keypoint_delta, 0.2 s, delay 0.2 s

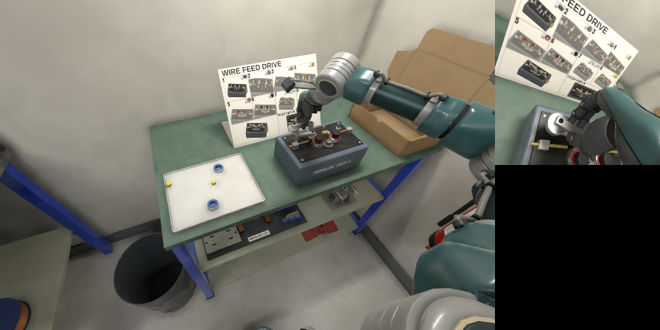R 176 400 546, 0 100 -1, -3 1 100, 8, tips 15 34 124, 24 57 126, 5 58 125, -10 43 56, -22 42 51. Camera 1442, 0 74 67, 100 0 0

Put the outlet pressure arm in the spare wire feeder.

R596499542506500509494499490t504524491i497486495m500490495r500500500l501499501
